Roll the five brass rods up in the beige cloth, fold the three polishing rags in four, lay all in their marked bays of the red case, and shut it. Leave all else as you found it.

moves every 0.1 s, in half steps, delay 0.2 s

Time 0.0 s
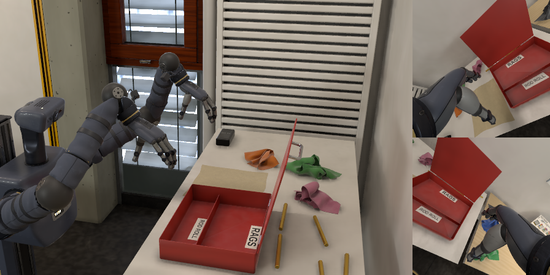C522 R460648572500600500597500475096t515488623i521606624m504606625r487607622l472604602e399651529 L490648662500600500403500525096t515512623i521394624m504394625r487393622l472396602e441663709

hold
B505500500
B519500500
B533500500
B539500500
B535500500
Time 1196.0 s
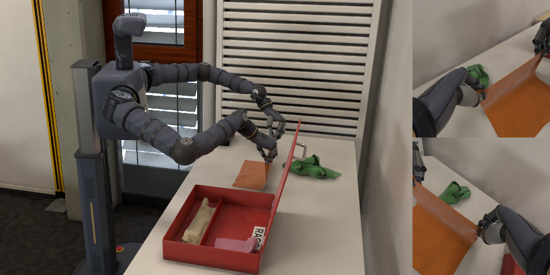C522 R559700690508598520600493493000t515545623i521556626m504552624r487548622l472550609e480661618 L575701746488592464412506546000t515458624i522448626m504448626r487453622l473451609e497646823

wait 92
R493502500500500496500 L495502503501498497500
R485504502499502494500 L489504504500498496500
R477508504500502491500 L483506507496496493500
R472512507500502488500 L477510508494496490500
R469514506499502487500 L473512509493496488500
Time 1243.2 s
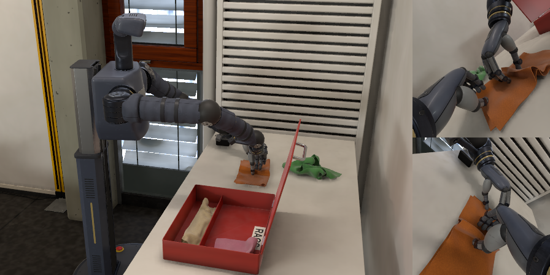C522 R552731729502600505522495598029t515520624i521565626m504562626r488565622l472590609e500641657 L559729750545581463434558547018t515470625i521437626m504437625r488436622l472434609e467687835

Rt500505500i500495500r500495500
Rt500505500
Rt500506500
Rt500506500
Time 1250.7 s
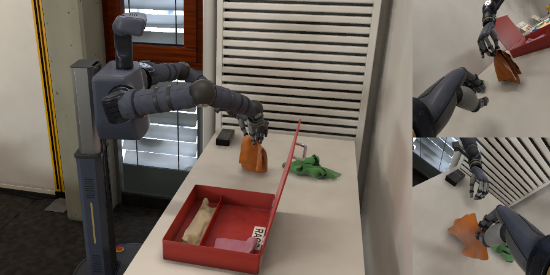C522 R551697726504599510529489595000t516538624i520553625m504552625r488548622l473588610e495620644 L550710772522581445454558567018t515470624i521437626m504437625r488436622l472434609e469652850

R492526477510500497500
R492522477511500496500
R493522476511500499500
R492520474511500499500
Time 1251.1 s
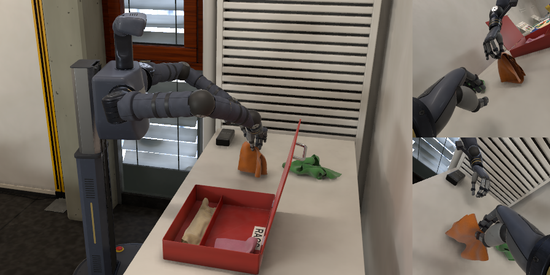C522 R549703722506598517529482594000t516538624i520553625m504552625r488548622l473588610e494627637 L551710771522581445454558567018t515470624i521437626m504437625r488436622l472434609e469652850

R492518470510500497500
R491514468510500497500
R491514468510500497500
R491514468510500497500
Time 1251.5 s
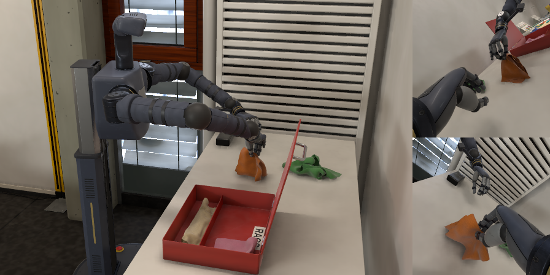C522 R548707716508597525528474592000t516538624i520553625m504552625r488548622l473588610e490635628 L551710771522581445454558567018t515470624i521437626m504437625r488436622l472434609e469652850

R490514467511500499500
R491514468511500499500
R491516468510500497500
R489516469508500498500
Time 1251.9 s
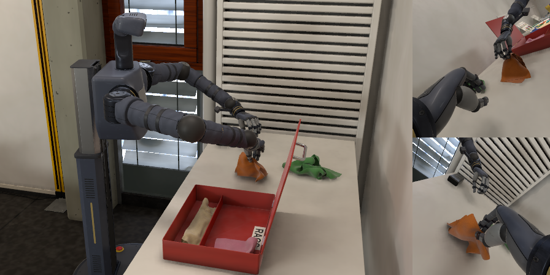C522 R546710709510594532527466590000t516538624i520553625m504552625r488548622l473588610e485643620 L550710771522581445454558567018t515470624i521437626m504437625r488436622l472434609e469652850

R490516471506500499500
R493516472506500499500
R492516470506500499500
R492516470506500499500
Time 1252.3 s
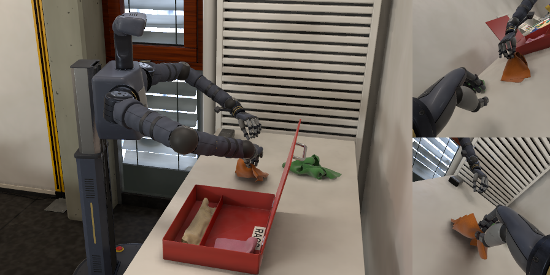C522 R544714703512592538527460588000t516538624i520553625m504552625r488548622l473588610e479650614 L550710771522581445454558567018t515470624i521437626m504437625r488436622l472434609e469652850

R490516471506500499500
R492516470506500499500
R492516470506500499500
R492516470505500497500
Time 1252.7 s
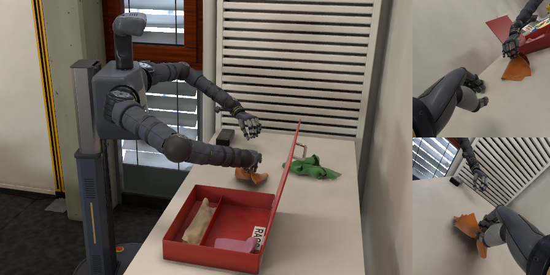C522 R542717696513590542526456586000t516538624i520553625m504552625r488548622l473588610e474656610 L550710771522581445454558567018t515470624i521437626m504437625r488436622l472434609e469652850

R491516473505500497500
R493514476506500499500
R496510484
R498504492
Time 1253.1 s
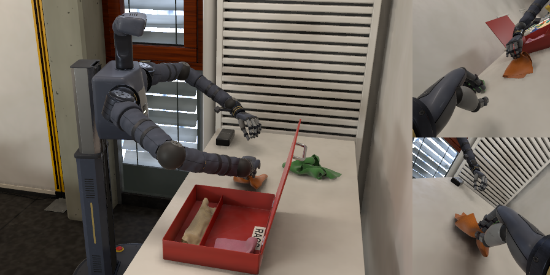C522 R541721690515588546525452584000t516538624i520553625m504552625r488548622l473588610e469660607 L550710771522581445454558567018t515470624i521437626m504437625r488436622l472434609e469652850

R499500498
hold
hold
hold
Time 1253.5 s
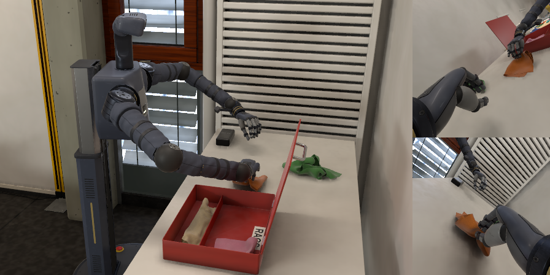C522 R540722688515587548525450583000t516538624i520553625m504552625r488548622l473588610e468662606 L550710771522581445454558567018t515470624i521437626m504437625r488436622l472434609e469652850

hold
R500488504500502500500
R501474511500504500500
R502460512498506501500
R502450515498508501500
R502446515498508501500
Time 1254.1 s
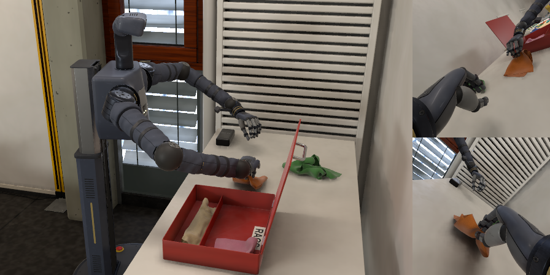C522 R540718689515587547527450583000t516538624i520553625m504552625r488548622l473588610e468660606 L551710771522581445454558567018t515470624i521437626m504437625r488436622l472434609e469652850

R500446512498508501500
R500448507497508499500
R500452507498508501500
R499454505498510501500
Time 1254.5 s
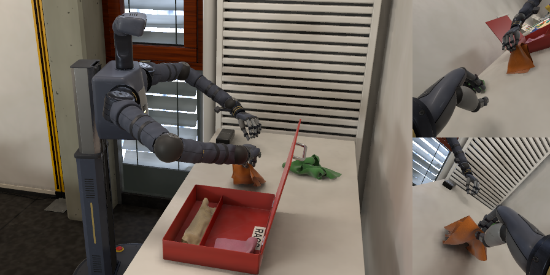C522 R541706692518588545533452581000t516538624i520553625m504552625r488548622l473588610e468652604 L551710771522581445454558567018t515470624i521437626m504437625r488436622l472434609e469652850

R499454503500512500500
R497456499503518501500
R495458496505526504500
R492458493505530504500
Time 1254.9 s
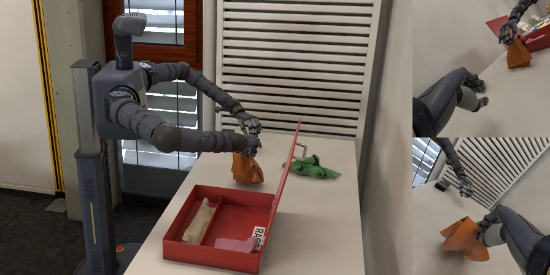C522 R541696693521588542540452579000t516538624i520553625m504553625r488548622l473588610e467643602 L551710771522581445454558567018t515470624i521437626m504437625r488436622l472434609e469652850

R491458489505530504500
R490460487505528504500
R489464485504528502500
R489466481505528501500
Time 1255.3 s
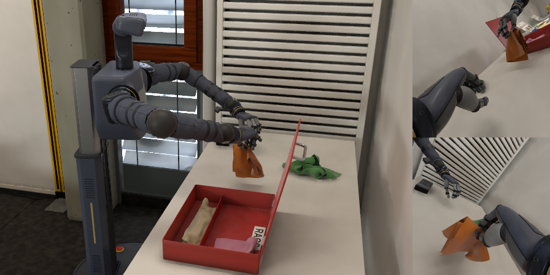C522 R539687691528587540557451566000t516538624i520553625m504553625r488548622l473588610e464630600 L550710771522581445454558567018t515470624i521437626m504437625r488436622l472434609e469652850

R490466478506528503500
R489474481504524502500
R492482486501516502500
R496492493499508503500
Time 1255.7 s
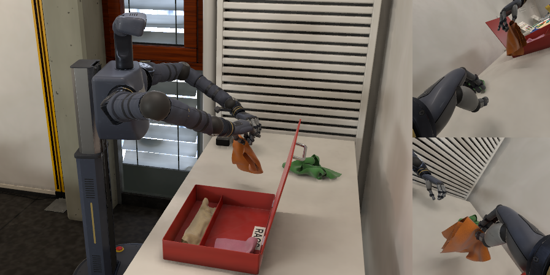C522 R537679686535586538571450550000t516538624i520553625m504553625r488548622l473588610e459616601 L550710771522581445454558567018t515470624i521437626m504437625r488436622l472434609e469652850

R499498498
hold
hold
hold
